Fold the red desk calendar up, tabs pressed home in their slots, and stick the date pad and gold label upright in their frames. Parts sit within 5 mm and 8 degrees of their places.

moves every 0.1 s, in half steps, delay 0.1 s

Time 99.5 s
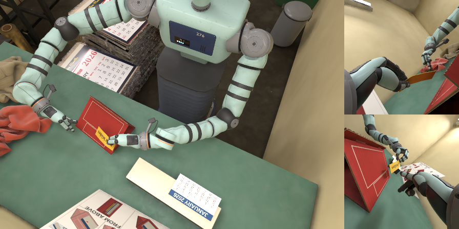C564 R404709335533591473570458443000t541574576i512554608m505537563e400666424 L447699319422563506562574526000t512473605i517462600m505463598e562707349

Rt486464491i495494498 L461518513504500501500e472476489
Rt486463490i497494498 L462518516504502501500
Rt485462490i495494498 L462516516504502499500
Rt486463491i497494498 L466514515504502499500
Rt486464491i495494498 L475508513
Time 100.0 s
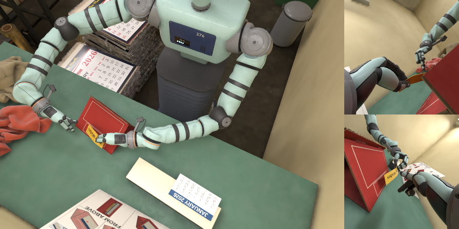C564 R404709335533591473570458443000t541574576i512554608m505537563e400666424 L435705322423563510563573528000t512473605i517462600m505464598e553702347

Rt485462490i497494498 L489502507
Rt486464491i495494498
Rt486464491i497494498
Rt486464491i495494498
Rt485462490i497494498
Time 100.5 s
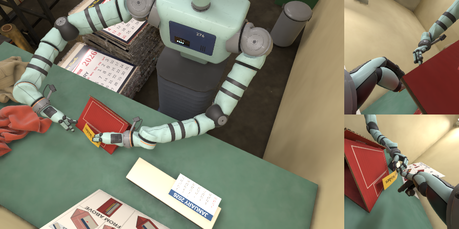C564 R404709335533591473570457443000t541574576i512554608m505537563e400666424 L433706323423562511563573528000t512473605i517462600m505464598e550702349

Rt485462490i495494498
Rt486463490i497494498 L503492503
Rt486464491i495494498 L505492504
Rt486463490i497494498 L505494504
Rt485462490i495494498
Rt486463491i497494498
Rt486464491i495494498 L503496503
R510504503504510499500t485462490i497494498 L501504504499500502500
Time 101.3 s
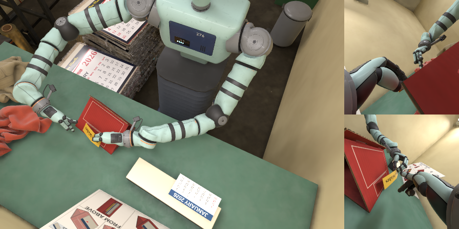C564 R404709335533591473570457443000t541574576i512554608m505537563e400666424 L433706324423562511563573528000t512473605i517462600m505464598e550702349

R520514504508522494500t486464491i495494498 L500512506501500504500
R523518507509526492500t486464491i497494498 L500516508500500506500
R522516509509526492500t486464491i495494498 L502516509498500508500
R515508505506518494500t485462490i497494498 L502510507
R508500502t485462490i495494498
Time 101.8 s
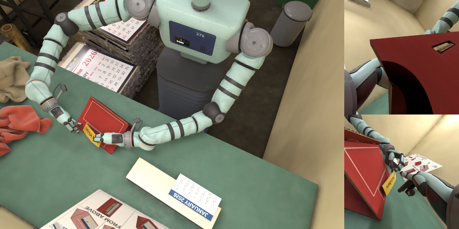C564 R409713336533591474555459427000t541574576i512554608m505537563e398667431 L432710325420559511559576528000t512473605i517462600m505464598e548705354

Rt486463490i497494498
Rt486464491i495494498
Rt486463490i497494498
Rt485462490i495494498
R504496501t486463491i497494498
R506496500t486464491i495494498
Rt485462490i497494498
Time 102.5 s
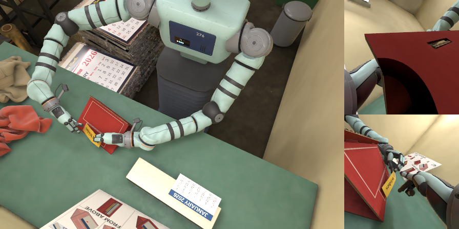C564 R409714336533590474554459427000t541574576i512554608m505537563e398667432 L432711325420559511559576528000t512473605i517462600m505464598e548706355

Rt486464491i495494498
Rt486464491i497494498
Rt486464491i495494498
R506498502502502501500t485462490i497494498 L503496503
R515500505504508499500t485462490i495494498 L505500504
R522502509504512499500t486463490i497494498 L505502506
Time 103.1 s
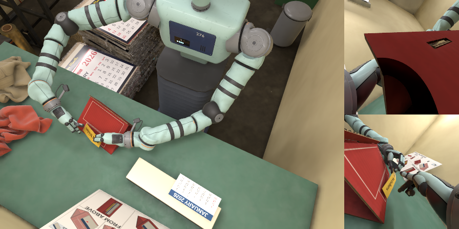C564 R410714336533591474553459425000t541574576i512554608m505537563e398667432 L432711325420559511559576528000t512473605i517462600m505464598e548706355

R526504510503512497500t486464491i495494498 L506502506498500501500
R524506509503510497500t486463490i497494498 L506502506
R519506508502508499500t485462490i495494498
R515506507502506499500t486463491i497494498
R510508507t486464491i495494498 L501496502
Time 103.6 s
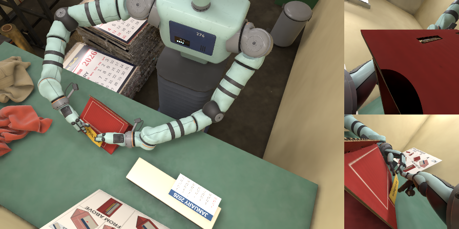C564 R415716338532591474544461419000t541574576i512554608m505537563e397666437 L432712326420558510559576527000t512473605i517462600m505464598e548707356

R506508506t485462490i497494498
R505502506t486464491i495494498
Rt486464491i497494498
Rt486464491i495494498
Rt485462490i497494498
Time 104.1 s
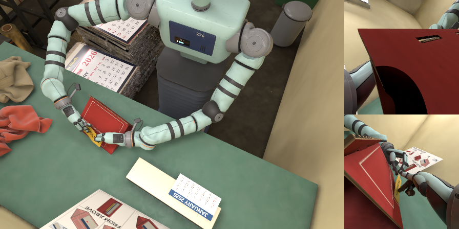C564 R416718339533591474544461419000t541574576i512554608m505537563e397666438 L432712326420559510559576527000t512473605i517462600m505464598e548707356

Rt485462490i495494498 Lt501500500i500493503m502494504
Rt486463490i497494498 Lt501500500i499495502
Rt486464491i495494498 Lt500501500m502494504
Rt486463490i497494498 Lt499500500i499496501m501495502
Rt485462490i495494498 Lm501495501
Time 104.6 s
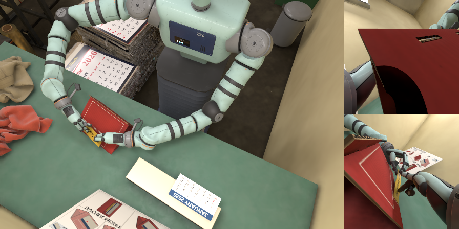C564 R416718339533591474544461419000t541574576i512554608m505537563e397666438 L432712326420559510559576527003t513473605i516458601m506457602e548707356

Rt486463491i497494498 Li500495501m501495501
Rt486464491i495494498 Li500495501m501495501
Rt485462490i497494498 Li500495501m502495501
Rt486464491i495494498 Li500495501m502495501
Rt486464491i497494498 Li499494501m502495501
